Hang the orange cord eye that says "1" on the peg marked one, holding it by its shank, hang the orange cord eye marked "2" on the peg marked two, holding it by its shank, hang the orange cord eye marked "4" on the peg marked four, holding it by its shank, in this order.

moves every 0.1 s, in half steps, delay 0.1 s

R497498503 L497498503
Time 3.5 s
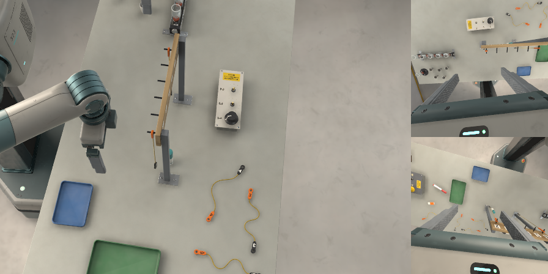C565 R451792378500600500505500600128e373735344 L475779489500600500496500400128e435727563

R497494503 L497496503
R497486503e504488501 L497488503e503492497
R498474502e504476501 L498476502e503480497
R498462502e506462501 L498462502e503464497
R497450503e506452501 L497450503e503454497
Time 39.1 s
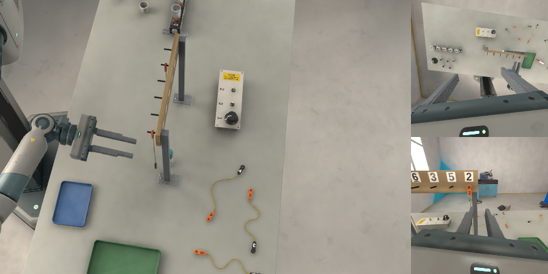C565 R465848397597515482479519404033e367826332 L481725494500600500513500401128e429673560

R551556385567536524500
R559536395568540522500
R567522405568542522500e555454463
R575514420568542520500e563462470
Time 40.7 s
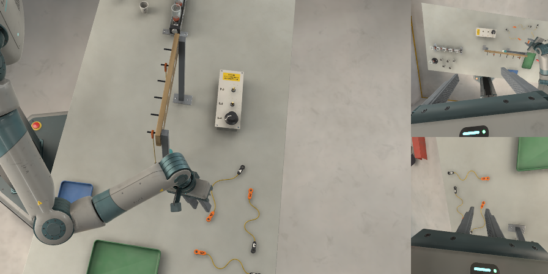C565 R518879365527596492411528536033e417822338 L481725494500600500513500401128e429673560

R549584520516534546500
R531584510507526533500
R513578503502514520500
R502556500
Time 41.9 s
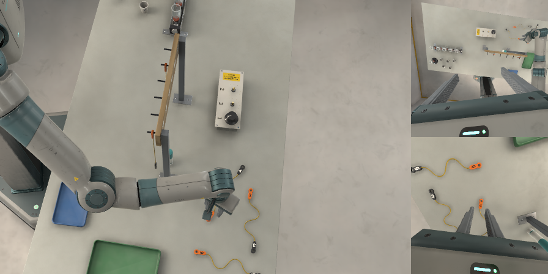C565 R526900368499600500416499554033e442823360 L481725494500600500513500401128e429673560

R495566505
R497554503
R497540503
R498522502498500498500
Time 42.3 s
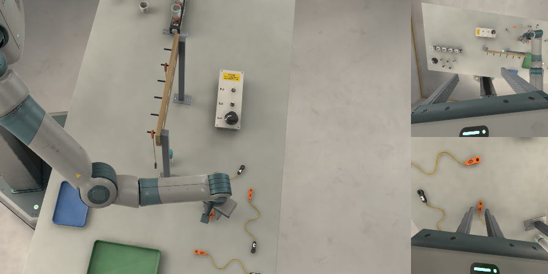C565 R526911369500600500416500554033e442825363 L481725494500600500513500401128e429673560

R498508500
hold
hold
hold
hold
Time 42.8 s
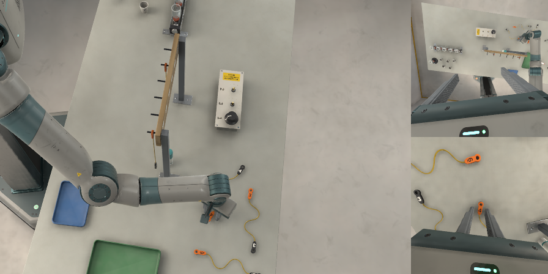C565 R526913369500600499416501554033e443826365 L481725494500600500513500401128e429673560

R498498500500500500467
hold
hold
hold
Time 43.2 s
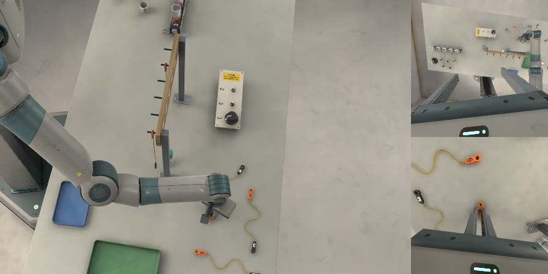C565 R526913369500600499416500554011e443826365 L481725494500600500513500401128e429673560

R498496502
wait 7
R498496500
hold
hold
R496482501
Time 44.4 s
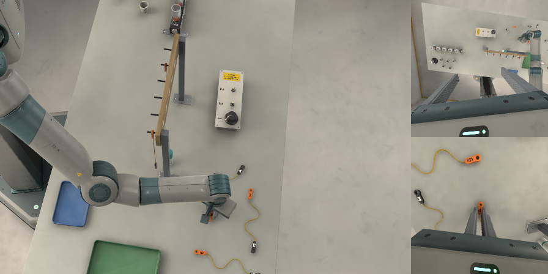C565 R526913369500600499416501554011e443826365 L481725494500600500513500401128e429673560

R494466501
R494444501
R492426502
R491402504502496500500
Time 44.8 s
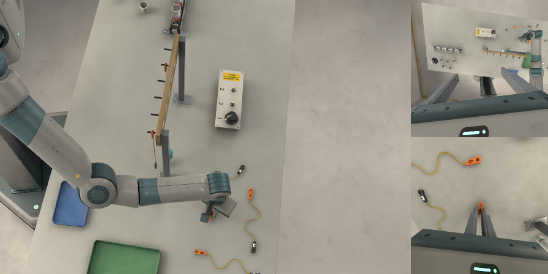C565 R526909369501600499416501554011e441825363 L481725494500600500513500401128e429673560

R488382503504492499500
R487362505505482497500
R485350507507472496500
R485342514508458492500e493462448
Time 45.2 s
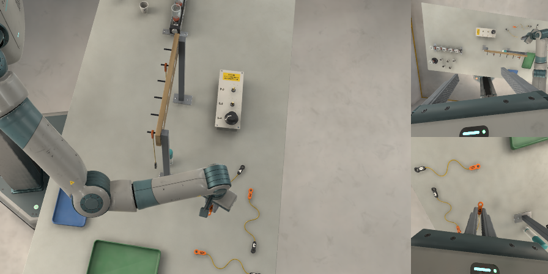C565 R525894369502600500415501552011e439822355 L481725494500600500513500401128e429673560

R484340522508446488500e495460450
R487340534502434481500e498458453
R489346545497426478500
R494356557492422473500
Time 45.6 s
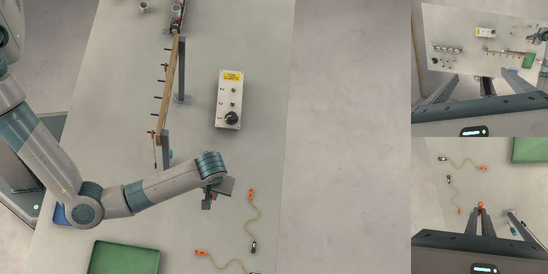C565 R523869371507600505405505531011e437816346 L481725494500600500513500401128e429673560

R498368568489420470500e513446464
R503384579484420467500e516444468
R509396586482422465500e520450477
R511410598479424462500
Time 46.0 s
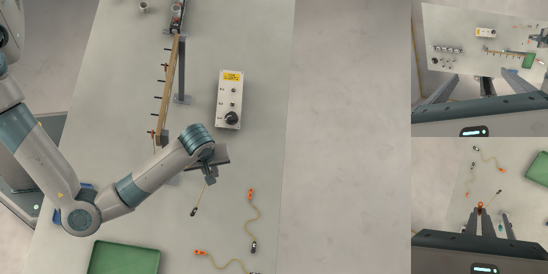C565 R522846380520598505403521487011e438808339 L481725494500600500513500401128e429673560

R518420609479424460500
R520426619476426456500
R522432628476430454500
R522436637475432450500
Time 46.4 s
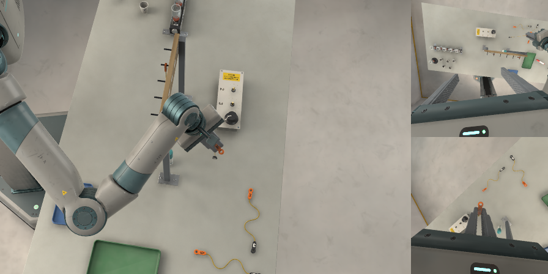C565 R525831396539592506425536445011e442803339 L481725494500600500513500401128e429673560

R519438645474436448500e537512547
R516440650474440446500e536518553
R511444655476444446500e535532566
R506446656475448444500e532536571
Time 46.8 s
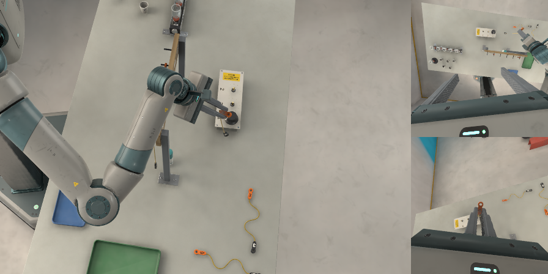C565 R529821418560579512463541416011e448804346 L481725494500600500513500401128e429673560

R499448656478452445500e528536572
R491450656479456443500e524534573
R481452656482460445500e522532573
R471456656482464445500e519536576
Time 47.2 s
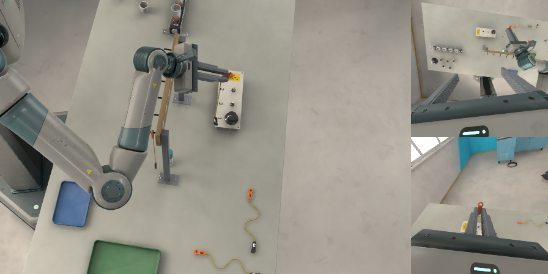C565 R530812447578558524506532405011e453809358 L481725494500600500513500401128e429673560

R460458654484466444500e514540581
R449462652486470444500
R436468649488474443500
R422474642490482445500
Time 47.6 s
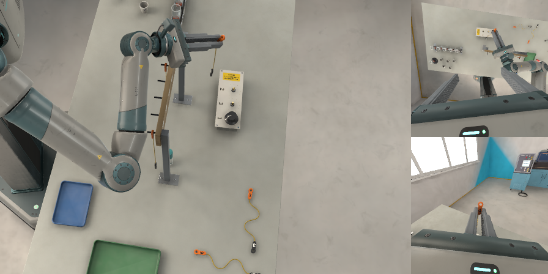C565 R525805472587534536532516407011e456816371 L481725494500600500513500401128e429673560

R408484633492488446500
R392498616495498450500
R377514594498508453500
R368536560502522463500
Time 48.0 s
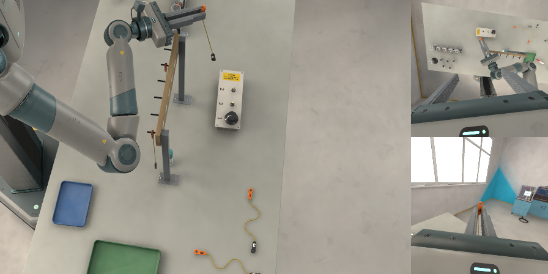C565 R512802495590509542542499409011e453826388 L481725494500600500513500401128e429673560

R368558523506532472500
R377576482509542484500
R390588448509548494500
R405596422509552504500
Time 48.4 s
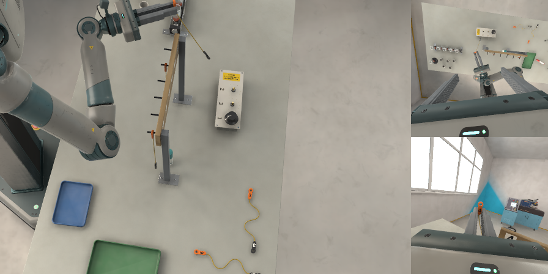C565 R491811501596492528527494404011e435843403 L481725495500600500513500401128e429673560

R420598407508552508500e385550519
R442592402506548511500e397538506
R463580408505542511500e415528496
R498558427504530509500e447516491
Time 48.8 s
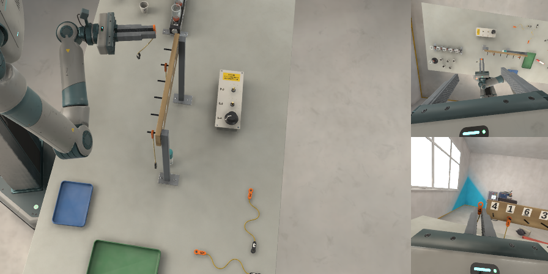C565 R476826488600495500500499400011e414853407 L481725495500600500513500401128e429673560

R526536449502518508500e486504491
R543516470
R542506485
R527500492
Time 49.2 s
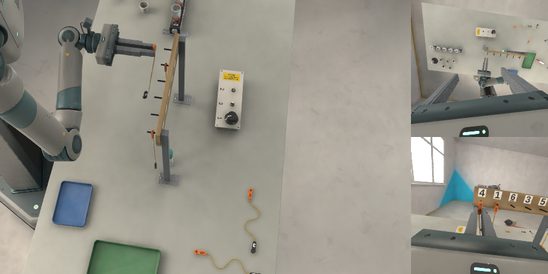C565 R478834479599499487487500401011e408855405 L481725494500600500513500401128e429673560

hold
hold
R498498498
hold
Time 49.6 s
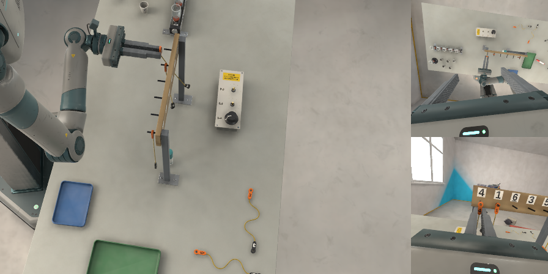C565 R482835478599500486486500401011e410854404 L481725494500600500513500401128e429673560

hold
hold
hold
R500500498
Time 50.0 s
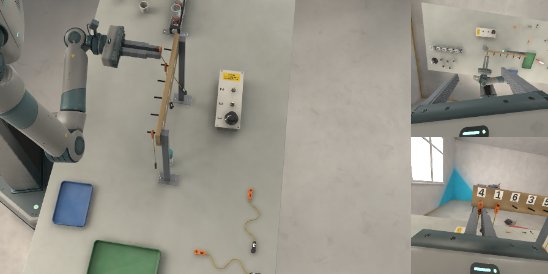C565 R482835478599500486486500401011e410854404 L481725494500600500513500401128e429673560

hold
hold
hold
hold
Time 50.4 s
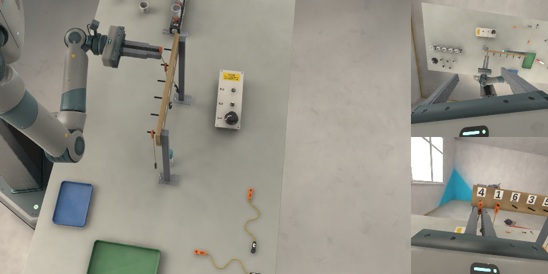C565 R482835477599500486486500401011e410854404 L481725494500600500513500401128e429673560

hold
R498498498
hold
hold
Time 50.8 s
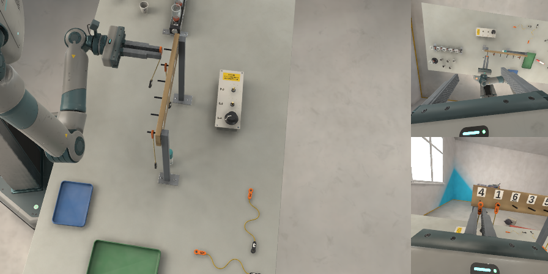C565 R482835477599500486486500401011e410854404 L481725494500600500513500401128e429673560

hold
hold
hold
hold
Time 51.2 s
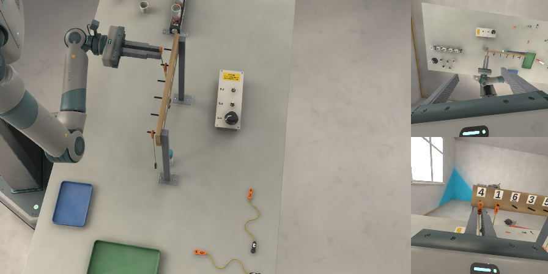C565 R482835477599500486486500401011e410854404 L481725494500600500513500401128e429673560

hold
hold
hold
hold
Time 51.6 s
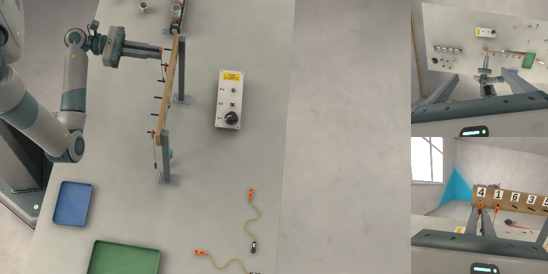C565 R482835477599500486486500401011e410854404 L481725494500600500513500401128e429673560

hold
hold
hold
hold
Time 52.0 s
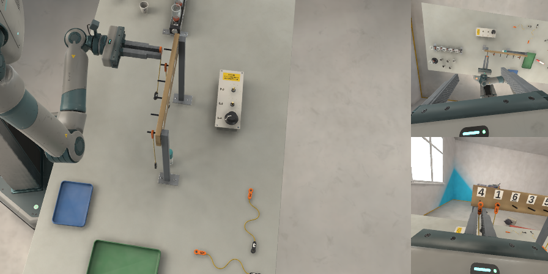C565 R482835477599500486486500401011e410854404 L481725494500600500513500401128e429673560

hold
hold
R502498500
R506496501
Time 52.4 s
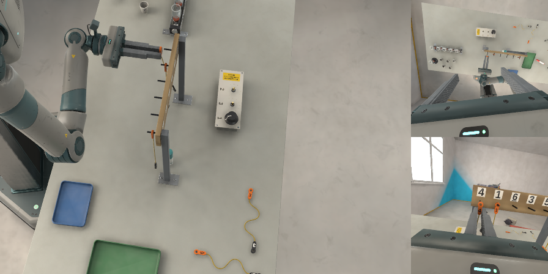C565 R482835477599500486486500401011e410854404 L481725494500600500513500401128e429673560

R512496499
R516496499
R520498496
R521498495
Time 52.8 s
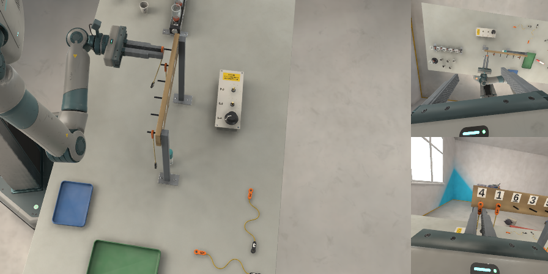C565 R484835478599500486486500401011e411854404 L481725494500600500513500401128e429673560

R520500496
R518500496
hold
hold
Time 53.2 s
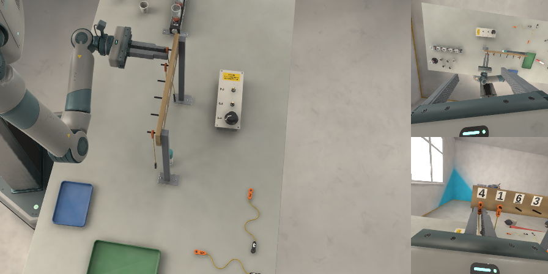C565 R488835477599500486486500401011e413853404 L481725494500600500513500401128e429673560

hold
hold
hold
hold
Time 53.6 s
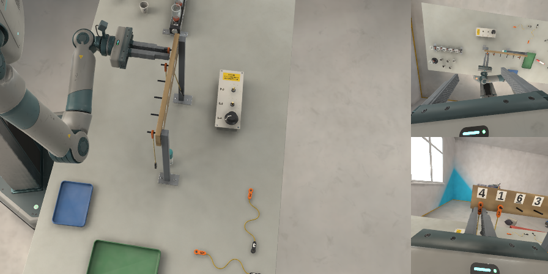C565 R489835477599500486486500401011e413853403 L481725494500600500513500401128e429673560

hold
hold
hold
hold
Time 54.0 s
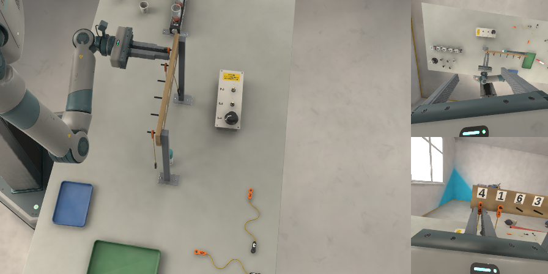C565 R489835477599500486486500401011e413853403 L481725494500600500513500401128e429673560

hold
hold
hold
hold
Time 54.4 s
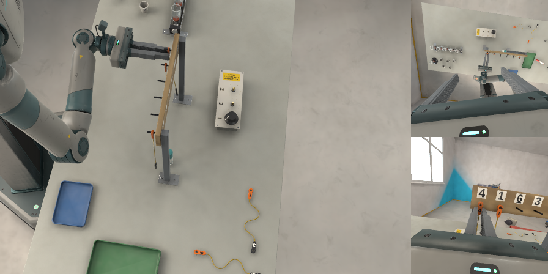C565 R489835477599500486486500401011e413853403 L481725494500600500513500401128e429673560

hold
hold
hold
hold
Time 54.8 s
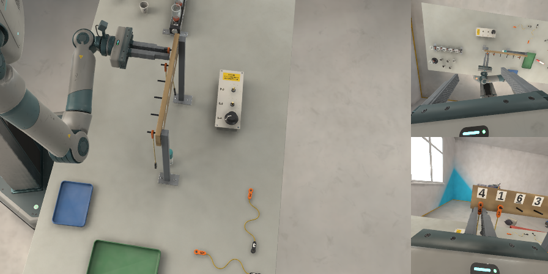C565 R489835477599500486486500401011e413853403 L481725494500600500513500401128e429673560

hold
hold
hold
hold
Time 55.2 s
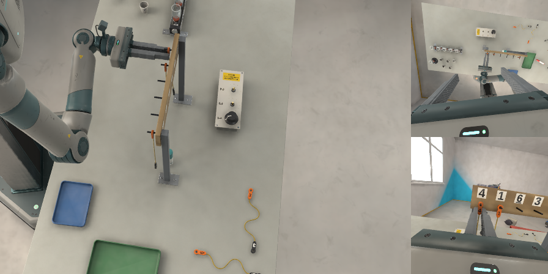C565 R489835477599500486486500401011e413853403 L481725494500600500513500401128e429673560

R498498498500502500522
hold
hold
hold
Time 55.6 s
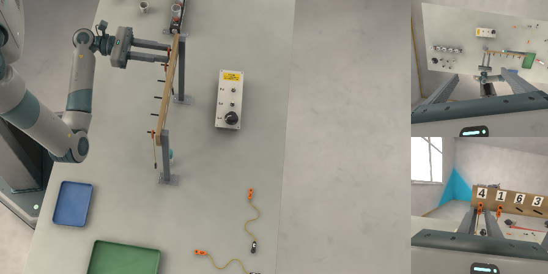C565 R489835477599500486486500401033e413853404 L481725494500600500513500401128e429673560

hold
hold
hold
hold
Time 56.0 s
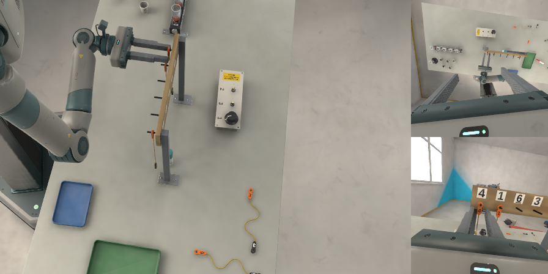C565 R489835477599500486486500401033e413853404 L481725494500600500513500401128e429673560

hold
hold
R478498503
R454498506e482506504
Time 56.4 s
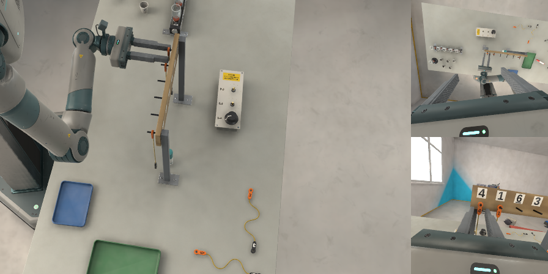C565 R489835477599500486486500401033e413853404 L481725494500600500513500401128e429673560

R421498511e463512508
R401498514e432520515
R396498512e408524518
R406500510e412520517
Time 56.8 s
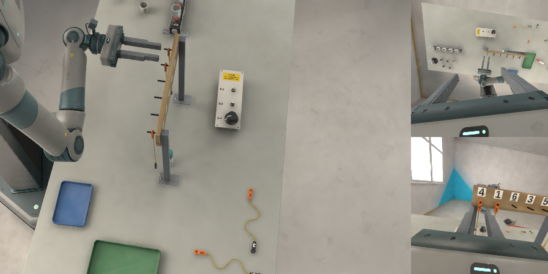C565 R479835478599500486486500401033e408855405 L481725494500600500513500401128e429673560

R436498506
hold
hold
hold
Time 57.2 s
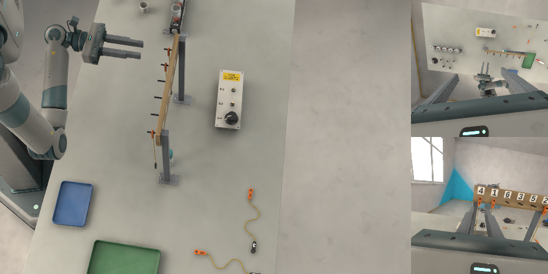C565 R466835480599500486486500401033e396858408 L481725495500600500513500401128e429673560

hold
hold
hold
R496498499
